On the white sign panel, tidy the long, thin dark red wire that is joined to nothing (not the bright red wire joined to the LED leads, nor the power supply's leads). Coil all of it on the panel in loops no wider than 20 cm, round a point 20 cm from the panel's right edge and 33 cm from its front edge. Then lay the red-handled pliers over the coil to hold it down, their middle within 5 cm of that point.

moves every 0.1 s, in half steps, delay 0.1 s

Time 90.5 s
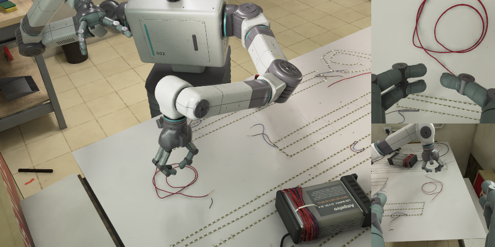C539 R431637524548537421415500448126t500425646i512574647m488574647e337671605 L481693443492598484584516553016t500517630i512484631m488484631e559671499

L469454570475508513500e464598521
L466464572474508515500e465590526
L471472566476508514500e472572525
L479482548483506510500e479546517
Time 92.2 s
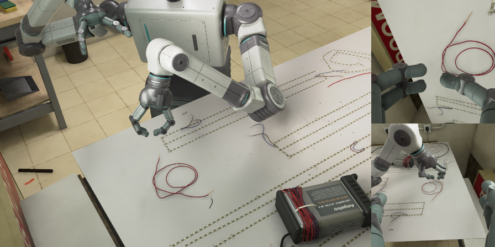C539 R431637524548537421415500448126t500425646i512574647m488574647e337671605 L462683465475590465591534523016t500517630i512484631m488484631e551687503

L445504550498538490500e493444482
L449510552499538488500e495438482
L455516552499538487500e496432485
L464524552502536486500e497426488
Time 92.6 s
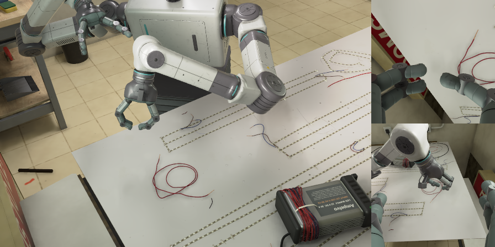C539 R431637524548537421415500448126t500425646i512574647m488574647e337671604 L449685477474592471597525494016t500517630i512484631m488484631e549671498

L475528546505534485500e498424490
L486534537507528484500e499422493
L497536527509524484500e499422497
L508536517509518484500e504422502
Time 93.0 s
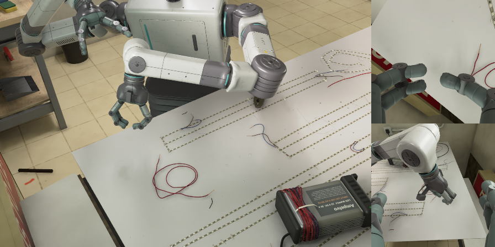C539 R431637524548537421415500448126t500425646i512574647m488574647e337671604 L445692484480595478596515477016t500517630i512484631m488484631e549659497

L520532504509512484500e504422506
L527530492510506487500e507424510
L533522480509500491500e508428512
L538516473508496492500e507434514
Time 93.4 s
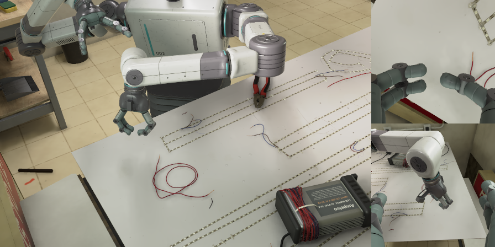C539 R431637524548537421415500448126t500425646i512574647m488574647e337671605 L450699484489598486595507471016t500517630i512484631m488484631e551639499

L541510466507494494500e511440516
L541502461506490496500e512442518
L540498459503488499500e508450517
L538492458502488501500e511456516
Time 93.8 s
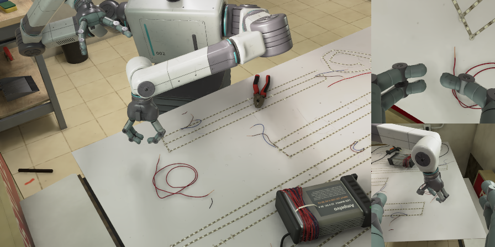C539 R431637524548537421415500448126t500425646i512574647m488574647e337671605 L457701477492599489597505476016t500517630i512484631m488484631e553629501

L535490461502488501500e506464516
L532488468499490502500e503472512
L525492474499492502500e502480510
L518488479499494502500e503484508
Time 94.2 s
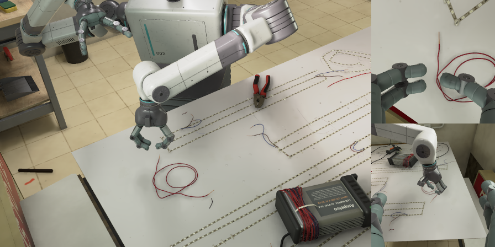C539 R431636524548537421415500448126t500425646i512574647m488574647e337671605 L464699468492599489599506484016t500517630i512484631m488484631e555619506

L514496489500496500500e497494503
L506494496
hold
hold
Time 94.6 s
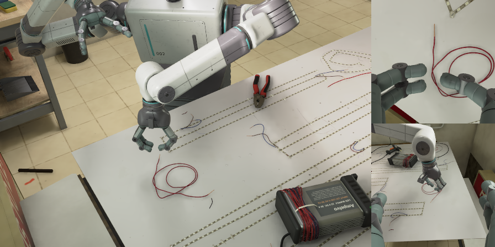C539 R431637524548537421415500448126t500425646i512574647m488574647e337671604 L465699467492599489599506486016t500517630i512484631m488484631e556617506

hold
L502514501503496497500
L500532500509492495500
L499554497512488492500
L498564495515486491500
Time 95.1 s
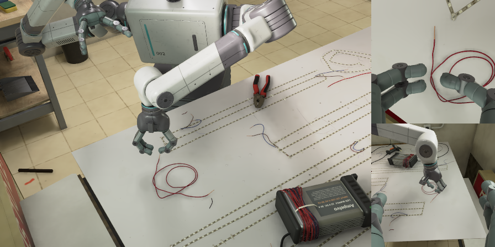C539 R431637524548537421415500448126t500425646i512574647m488574647e337671604 L465705466496600494600504491016t500517630i512484631m488484631e552621504

L501560498512490492500
L500546500506494496500
L502532501503498499500
L504528502
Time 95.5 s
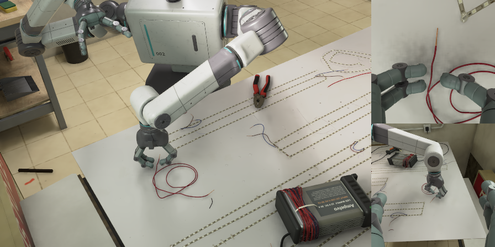C539 R431637524548537421415500448126t500425646i512574647m488574647e337671604 L465716466500600500600500497016t500517630i512484631m488484631e547627502

L504516502
hold
Lt500496500i500503500m500503500
Lt500494500i500505500m500505500
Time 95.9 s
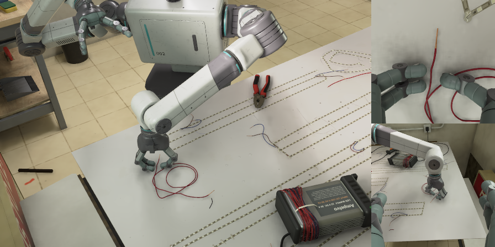C539 R432637524548537421415500448126t500425646i512574647m488574647e337671604 L465718466500600500600500497016t500517629i512484631m488484631e547628501

Li500505500m500505500
Li500505500m500505500
Lt500497501i500505500m500505500
Li500505500m500505500
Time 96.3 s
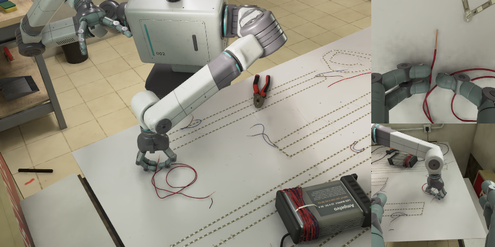C539 R431637524548537421415500448126t500425646i512574647m488574647e337671604 L465718466500600500600500497004t500511629i512491631m488491631e547628501

Lt500497500i500505500m500505500
Lt500496500i500505500m500505500
Li500505500m500505500
Lt500496501i500505500m500505500
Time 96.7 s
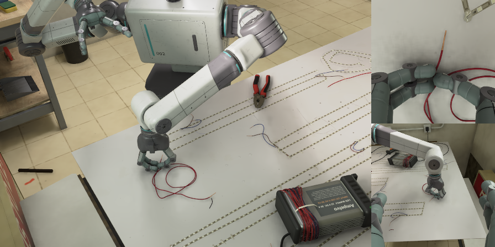C539 R431637524548537421415500448126t500425646i512574647m488574647e337671604 L465718466500600500600500497000t500508629i512496631m488496631e547628501

Lt500499499i500502499m500502499
Lt500494496i500506496m500506496
Lt500489492i500509493m500510493
Lt500487492i500510493m500511493
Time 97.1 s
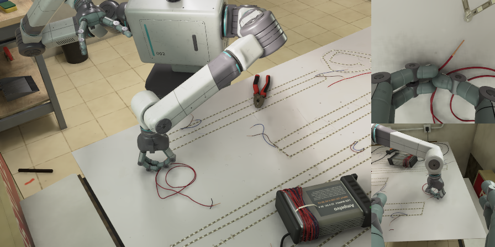C539 R431637524548537421415500448126t500425646i512574647m488574647e337671604 L465718466500600500600500496000t500507628i512499630m488498630e547628501

L501500503
Lt500489493i500509495m500508495
hold
hold
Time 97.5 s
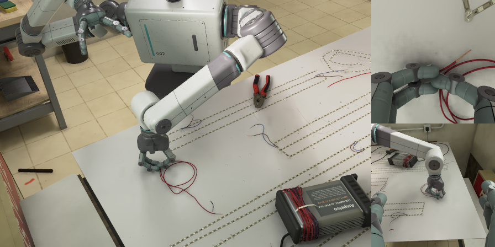C539 R431637524548537421415500448126t500425646i512574647m488574647e337671604 L465718466500600500600500496000t500506629i512499630m488500630e547628501

L503496503t500491493i500507495m500506495
Lt500498497i500500498m500498498
L502494501t500506500i500491500m500489500
L502492501t500509501i500488501m500487501
L502488501t500511502i500486502m500487502
L504488502t500506502i500489502m500490502
L504480502t500502501i500493501m500493501
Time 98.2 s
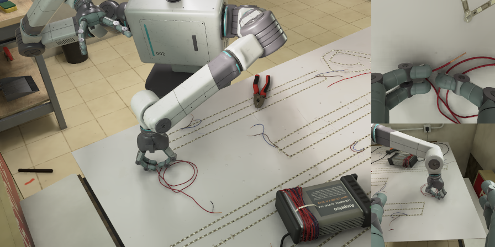C539 R431637524548537421415500448126t500425646i512574647m488574647e337671604 L465717466500600500600500496011t500515629i512487630m488487630e547627502

L501470503
L501454503
L502448501
L502460501i500501500m500501500
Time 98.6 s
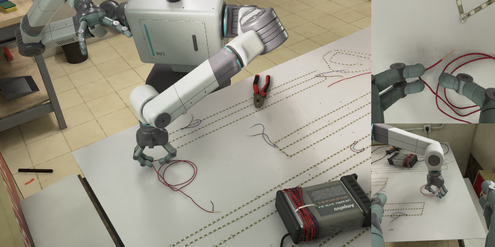C539 R431637524548537421415500448126t500425646i512574647m488574647e337671604 L465710466500600500600500496017t500515630i512482631m488482631e548624503

L502484501i500502500m500502500
L504496502i500503500m500503500
Li500503500m500503500
Li500503500m500503500
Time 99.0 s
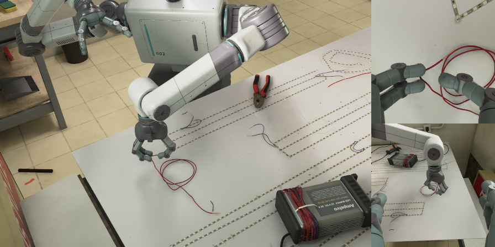C539 R431637524548537421415500448126t500425646i512574647m488574647e337671604 L465707466500600500600500496015t500515630i512484631m488483631e549623503

Lm500503499
hold
hold
Li500501499
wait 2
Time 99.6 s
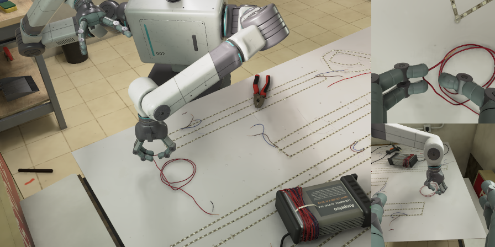C539 R431637524548537421415500448126t500425646i512574647m488574647e337671604 L465707466500600500600500496012t500515630i512486631m488487630e549623503

hold
L501502503t500503500i500497500m500497500
L501508503t500509500i500489500m500490500
L499510502t500514500i500482500m500482500
L499510502t500517502i500475502m500476502
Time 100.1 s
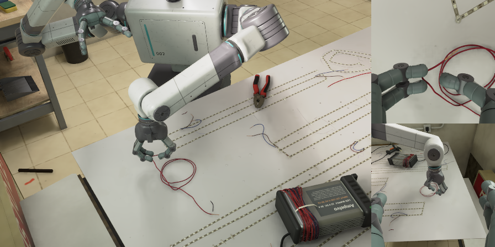C539 R431637524548537421415500448126t500425646i512574647m488574647e337671604 L465708466500600500600500496022t500520630i512481630m488481630e548624503

L501508503t500514505i500475505m500475504
L501508503t500509504i500480505m500480504
L501506503i500488503m500487503
L501504503i500495502m500494502
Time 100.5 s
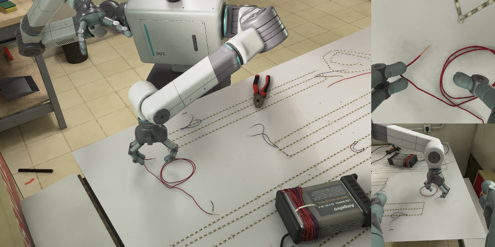C539 R431637524548537421415500448126t500425646i512574647m488574647e337671604 L464710466500600500600500496062t500535634i512456635m488457634e548625502

L502500501i500500502m500500502
Li500509501m500509501
Li500512500m500512500
hold
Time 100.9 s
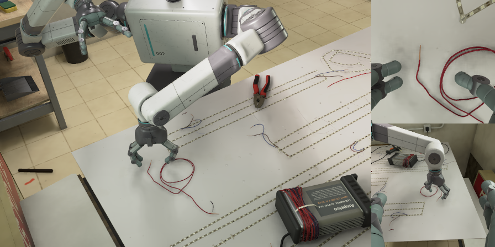C539 R431637524548537421415500448126t500425646i512574647m488574647e337671604 L464711466500600500600500496066t500537635i512453637m488453637e548625502

Li500506499m500506499
Lt500501501
Lt500501501
hold
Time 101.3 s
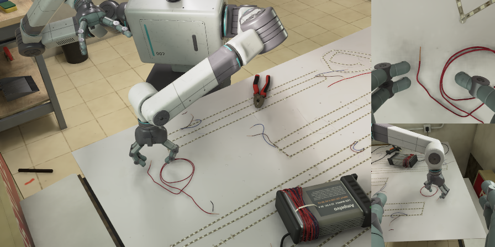C539 R431637524548537421415500448126t500425646i512574647m488574647e337671604 L464711466500600500600500496057t500537635i512463636m488463636e548625502

L502494501t500498498i500503496m500504496
L501480503t500495494i500505495m500506495
L504462502500504500500t500492495i500507496m500508496
L507448499498520499500t500490497i500511498m500511498
L511448494498542499500t500492499i500511499m500510499
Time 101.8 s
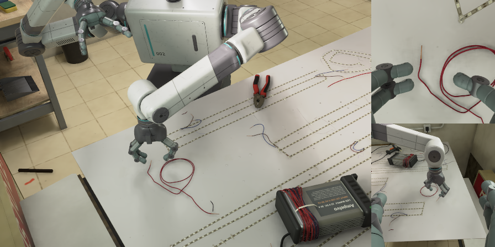C539 R431637524548537421415500448126t500425646i512574647m488574647e337671604 L464708466500600500600500496047t500533631i512468632m488469631e548624503

L511464490499560502500t500494499i500512499m500512499
L515484487499568502500t500495500i500506500m500505500e509508495
L517496486498572499500t500496500i500505500m500505500
L515494487498574499500t500494500i500504500m500503500
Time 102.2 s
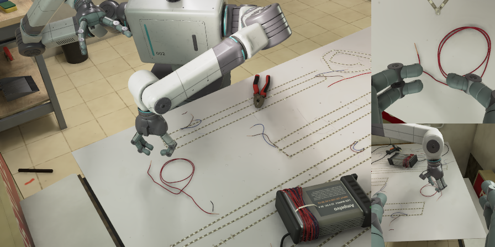C539 R431637524548537421415500448126t500425646i512574647m488574647e337671605 L467701463499600499589500454026t500524630i512481631m488481631e551623503

L514498489498572499500t500498500i500503500
L515498487497572501500t500497500
L515494487497574501500t500500499
L516496489498574499500t500497498i500504498m500504499
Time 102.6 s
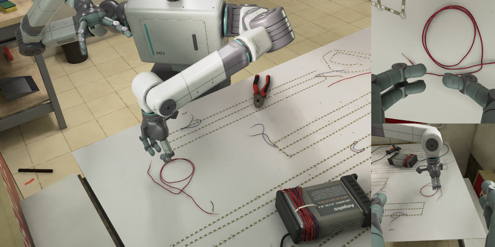C539 R431637524548537421415500448126t500425646i512574647m488574647e337671605 L469700460498600498554499416019t500520630i512484631m488484630e554626502

L516496489496572498500t500500499i500501500m500501500
L515496487496574498500t500497499i500503499m500503499
L515494487496574498500t500499501i500498500m500498500e505510498
Re501506492 L515496487496574498500i500498500e505510498
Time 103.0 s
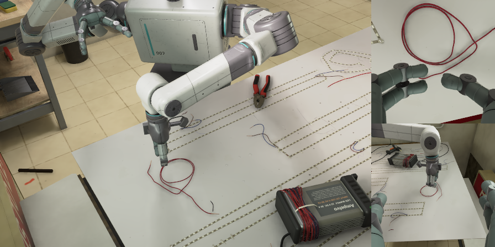C539 R431637524548537421415500448126t500425646i512574647m488574647e337671605 L472700458498600497505497400015t500518628i512486630m488486630e556629502

L516496488496574498500m500498501e505508498
L516498488498574499500
L515494487496574498500
L514494489496574498500
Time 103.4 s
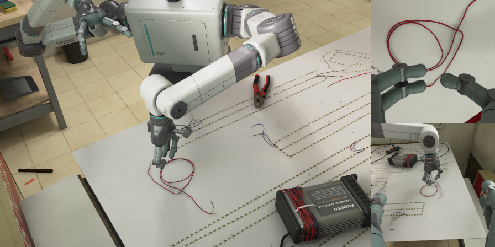C539 R431637524548537421415500448126t500425646i512574647m488574647e338671604 L474700454497600497455496411017t500518629i512484630m488484631e559630501

L514496489497574497500
L514496489497572497500
L514498489495572496500
L516496488495572498500
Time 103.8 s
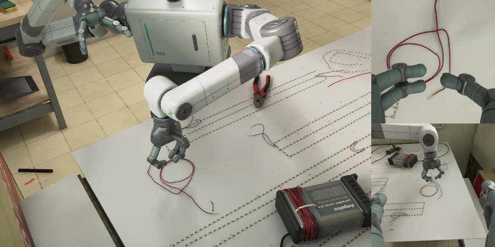C539 R431637524548537421415500448126t500425646i512574647m488574647e338671604 L477700452498600496416495445017t500518629i512484630m488484631e560633501

L515496487496574498500e503506499
L516496488497574497500
L514496489495572496500
L514498489495574496500
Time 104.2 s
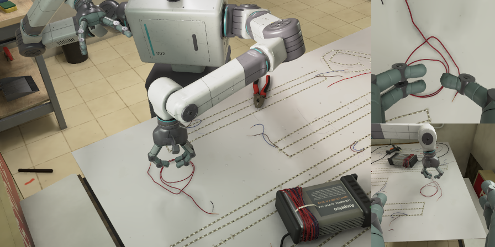C539 R432637524548537421415500448126t500425646i512574647m488574647e338671604 L479699449497600494400497494017t500518629i512484630m488484631e562634501

L515498487495574496500
L515496487495572496500
L515496487495574496500
L514496489496572494500
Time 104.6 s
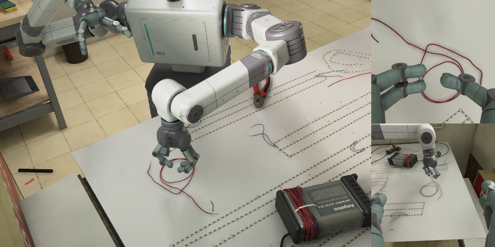C539 R432637524548537421415500448126t500425646i512574647m488574647e338671604 L482699446497600493410500544017t500518629i512484630m488484631e564636501

L514496489496572494500
L514496489493574495500e501504498
L516498488493574495500e503502499
L516496488496574494500
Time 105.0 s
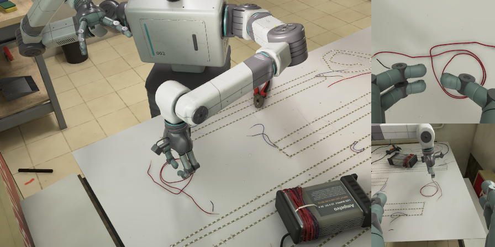C539 R432637524548537421415500448126t500425646i512574647m488574647e338671604 L484699443497600492439505579017t500518629i512484630m488484631e564636501

L514496489496572494500
L514496489494574493500
L514498489494572493500
L515496487494572493500
